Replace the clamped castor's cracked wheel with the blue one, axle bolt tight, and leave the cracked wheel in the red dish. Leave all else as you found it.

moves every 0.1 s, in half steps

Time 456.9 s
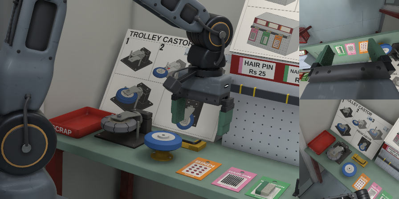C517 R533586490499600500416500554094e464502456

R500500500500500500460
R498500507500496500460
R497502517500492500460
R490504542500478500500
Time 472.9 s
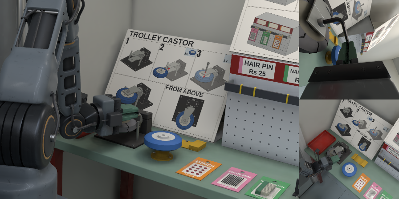C517 R498603565582501558501400501006e456523505

R492502494499518501500
R496502498499506501500
R503500503500492500500
R507500504500486500500
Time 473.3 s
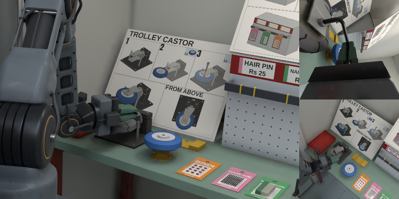C517 R498603565583502556502400501006e454524505

R507502504499486499500
hold
R501502501
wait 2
R500498500500500500500
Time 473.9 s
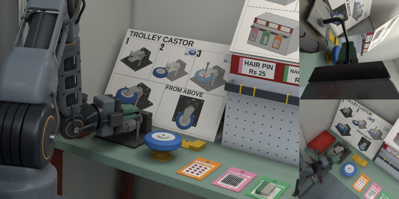C517 R499603565580501560501400501006e456523505

R500496500
R500488500
R500482500
R500484500500500500500
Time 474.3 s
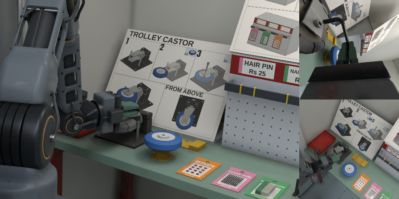C517 R499601565580501560501400501006e456522503

R500490500
hold
hold
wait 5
R500502500499500501500
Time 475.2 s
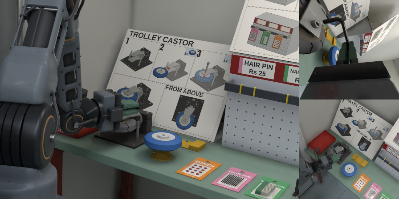C517 R499600565580502560501400501006e456521502

R500504500
R500508500497502503500
R500510500498502504500
R499508499498502504500
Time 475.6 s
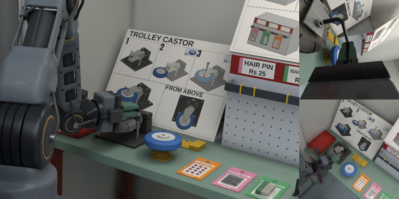C517 R499602565580504559504400502006e456521503

R500506497
hold
hold
R500500500
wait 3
R500502500
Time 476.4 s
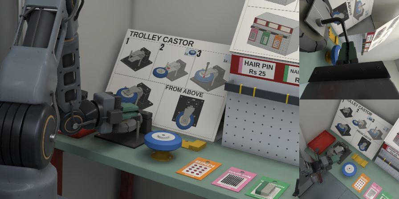C517 R499602565580505559504400503006e456521503

hold
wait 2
R500502500
hold
hold
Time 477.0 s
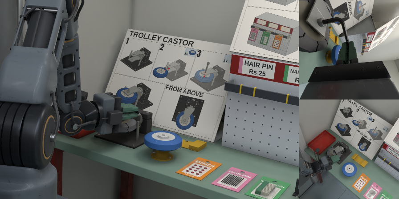C517 R499603565580505559504400503006e456522503

hold
hold
R500502500
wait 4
R501500499
R503500500500498500500
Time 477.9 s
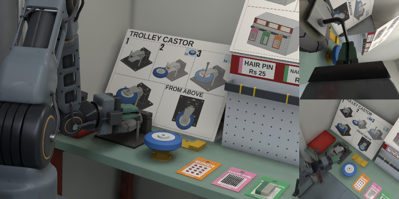C517 R499603565580505559504400503006e456522503

R504500504500494500500
R506500506499492499500
R507500504499490499500
hold
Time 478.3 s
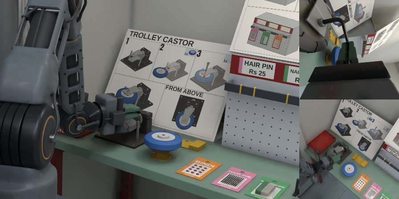C517 R500603566577505564504400503006e457522503

R500500497500502500500
R496500493500510500500
R492500491500516500500
R489500494500516500500
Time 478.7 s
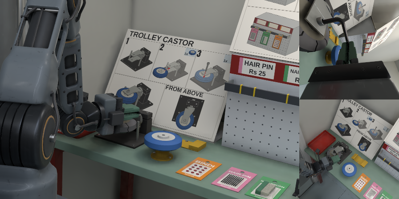C517 R499603565580505559504400503006e456522503

R489500497500516500500
hold
R503500503500498500500
R507500504500490500500
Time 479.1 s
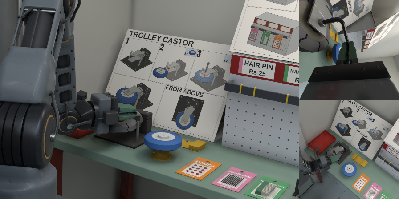C517 R498603565584505554504400502006e454523504

R508500503500490500500
R504500502500492500500
hold
hold
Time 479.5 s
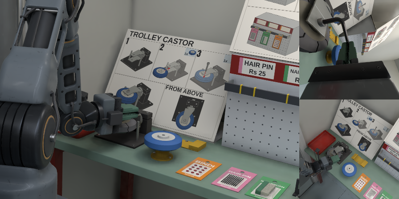C517 R499603565581505559504400503006e456522504

hold
R504500502500494500500
R507500504500488500500
R507500504500486500500
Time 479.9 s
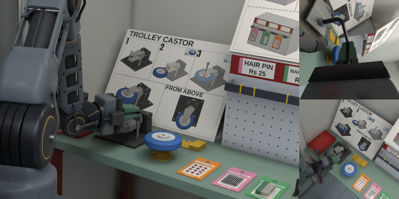C517 R499603565578505562504400503006e457522503

R504502504499488499500
R500502500499500499500
R496502496499512501500
R492502494499518501500
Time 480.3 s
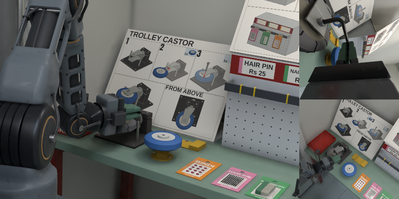C517 R500603566578505563504400503006e457522503

R490502493499520501500
R490502493499520499500
R490500493499516499500
R497500497500504500500
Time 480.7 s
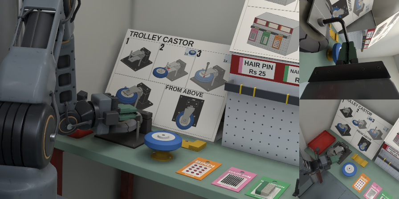C517 R498603564585505553504400502006e453523505

R504500502500492500500
R507500504500486500500
R507500504499488499500
R504500502497492500500
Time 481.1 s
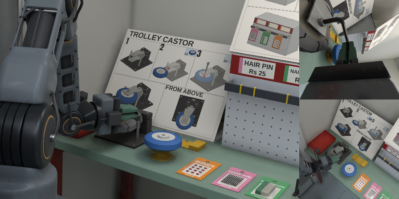C517 R499603565581505558504400502006e455522504

hold
hold
R500498500500500500500
R500496500
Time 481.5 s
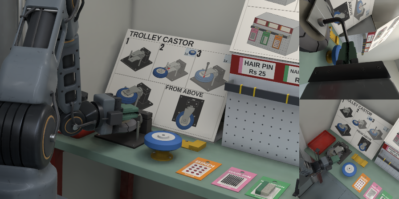C517 R499603565581505559504400503006e456522503

R500488500
R500484500
R500486500
R500490500
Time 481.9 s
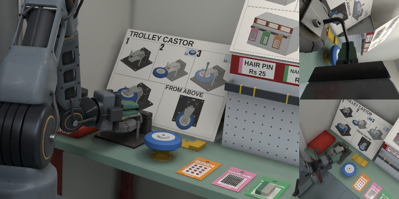C517 R499600565580505559504400503006e455520502

hold
hold
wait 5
R500502500500502500500
R499504499
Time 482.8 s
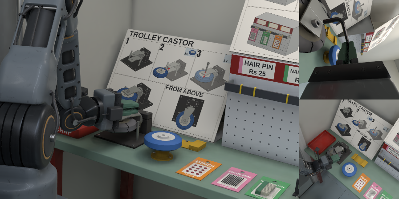C517 R499600565581505559504400503006e455520501

R497508497500504500500
R497512497500504500500
R499510499500504500500
R499506499
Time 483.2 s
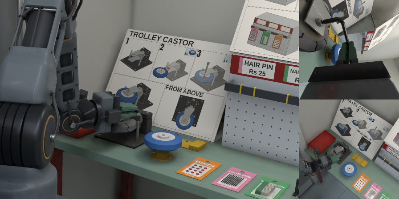C517 R498602565582505556504400503006e455522503

R499502499499502501500
hold
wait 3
R500500500
R500502503
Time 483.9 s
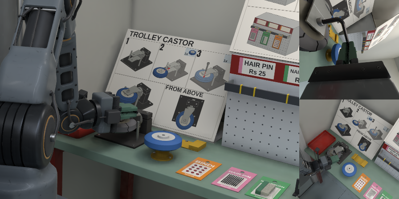C517 R498602564583506556505400504006e454521503

hold
R500502500
hold
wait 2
R500502500
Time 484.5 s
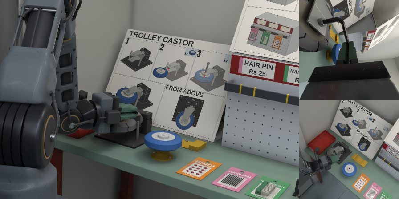C517 R498603565583506556505400504006e454522503

hold
hold
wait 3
R501500501500498500500
R503500503500494500500
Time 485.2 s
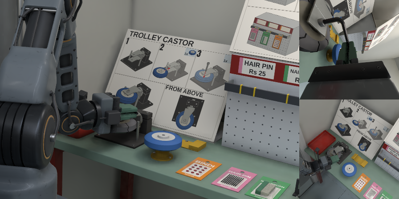C517 R498603565582506557505400503006e455522504

R506500506499490499500
R507500504499488499500
R506500500500494500500
R500500497500504500500
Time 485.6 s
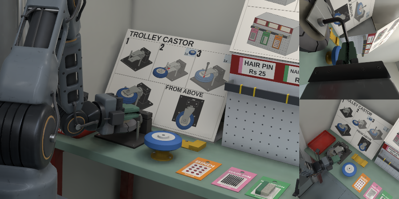C517 R499603565579506561505400503006e456522503

R494498494500512500500
R490500493500514500500
R489500494500516500500
R489500497500516500500
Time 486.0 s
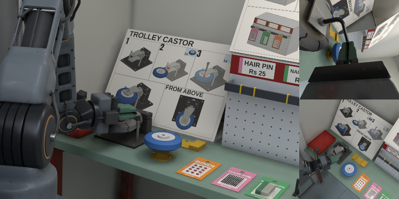C517 R497603564584506554505400503006e454522504

hold
R501500501500498500500
R508500503500490500500
R508500503500490500500
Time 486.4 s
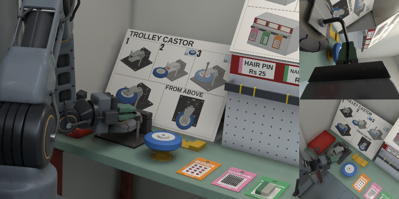C517 R498603564584506554505400503006e453522504

R504500502500492500500
hold
hold
hold
R503500500500498500500
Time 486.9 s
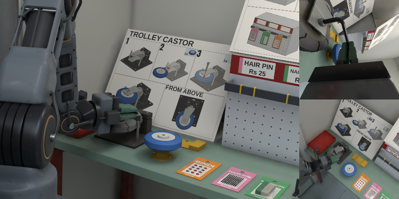C517 R498603565583506556505400503006e454522504

R506500503500492500500
R507500504500486500500
R507502504500486500500
hold
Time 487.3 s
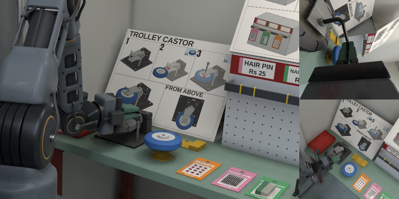C517 R499603565578506562505400503006e457522503

R497500500499506499500
R493500496499516499500
R489502494500520500500
R490502493500520500500
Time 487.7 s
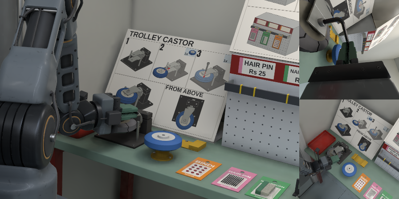C517 R498603565583505555505400503006e454522504

R489500494499518501500
R494500497499510501500
R500500500500498500500
R506500503500488500500
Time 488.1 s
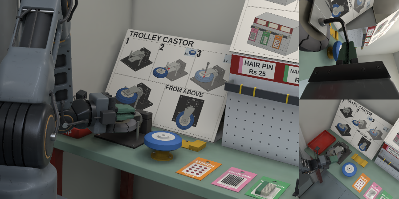C517 R497603564587506549505400503006e453523505

R507500504500486500500
R506500503500490500500
R503500503500494500500
hold
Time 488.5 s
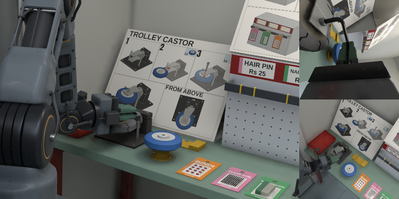C517 R498603564583506555505400504006e454522504

hold
hold
hold
R501502501
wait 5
R501500501
R501498501
R501494501
R503488500
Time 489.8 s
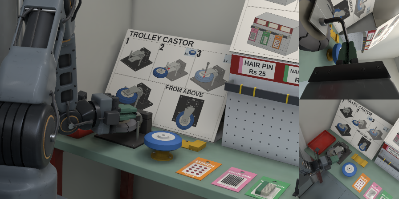C517 R498603564583507555505400504006e454522504

R503482500
R503478500
hold
R503482497
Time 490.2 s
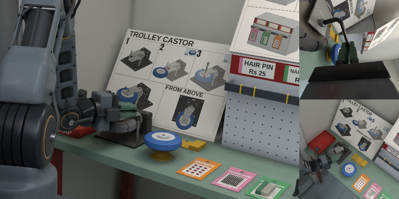C517 R498602565582508556505400507008e454520502

R504484496
hold
hold
hold
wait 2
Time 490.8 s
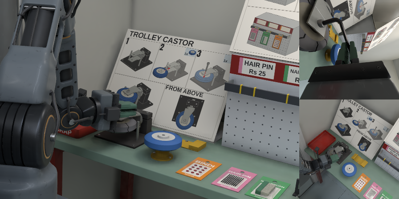C517 R498602565582508556505400507008e454520502

hold
R502490496508502500500
R499502499
R497506500503502500500
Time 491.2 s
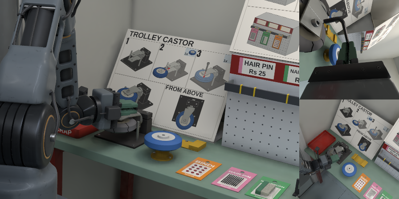C517 R498600565583506555505400504006e454520501

R497508497
R496510498501504499500
R496510498
R496510498501504499500
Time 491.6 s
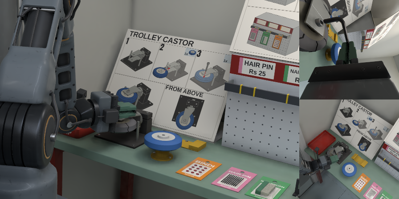C517 R497602564584505554504400502006e454522503

R497510497501504499500
hold
R500502500500502500500
hold
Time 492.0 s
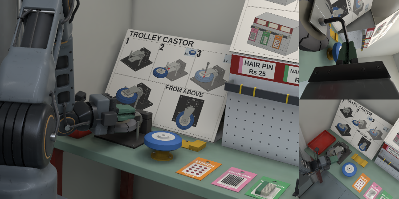C517 R497603564585504552504400502006e453523505

hold
hold
R500500500
hold
hold
hold
R500502500
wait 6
R500502500
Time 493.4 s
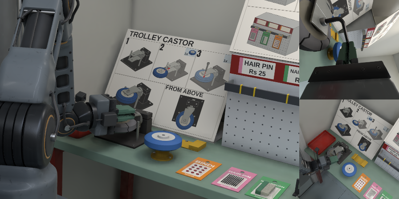C517 R497604564585504552504400502006e453524505

hold
R500504500
hold
hold
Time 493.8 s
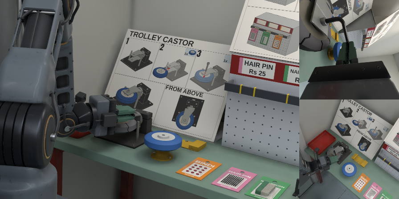C517 R497604564585503552503400501006e453524506

R500504500497500500500
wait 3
R501502501497496500500
R506502503497492500500
R508500503497490500500
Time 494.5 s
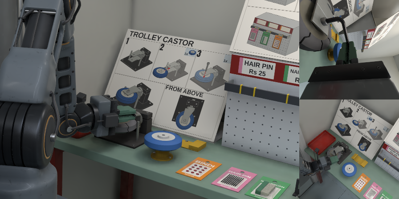C517 R497604564583504555504400501006e454524505

R510500504499490499500
R514500506499490499500
R517500509500488500500
R519500512499484501500
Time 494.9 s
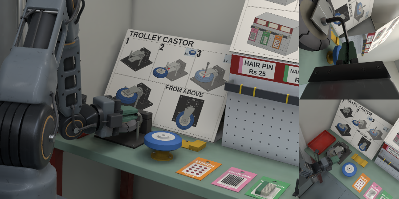C517 R498604565578504563503400502006e456523505

R521500513499478501500
R521500516500476500500
R521500516500474500500
R519500517500472500500
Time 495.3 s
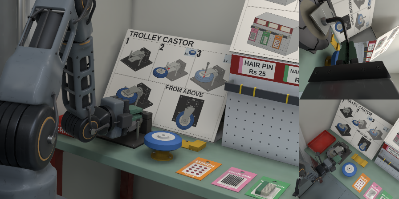C517 R501604567564504577503400503006e462522502

R518500519499470499500
R515500519500470497500
R514500517501470499500
R511500514500474500500
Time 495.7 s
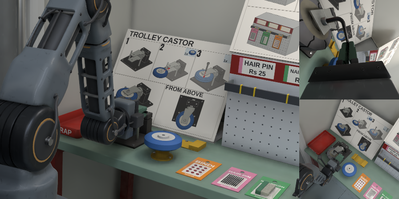C517 R503604571545504589502400503006e470522500

R508500512499480499500
R507500507499486499500
R506500506499490499500
hold
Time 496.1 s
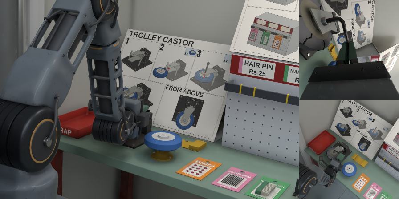C517 R504604572535504593502400504006e474522499

hold
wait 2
R503498500
R503494500
R503492500
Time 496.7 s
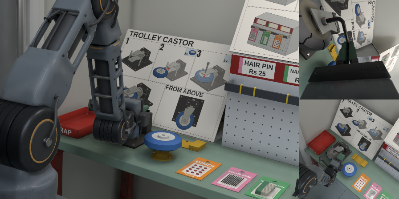C517 R504604572535505593502400504006e474522499

R503490500
R503490500
R503490500
hold
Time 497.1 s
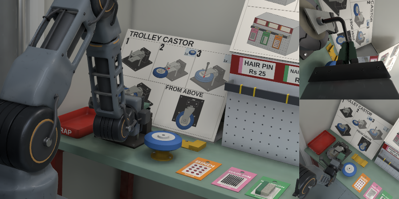C517 R504602572536505593501400504006e473521497

hold
hold
R500494500
R500486500
R501472501495500491500
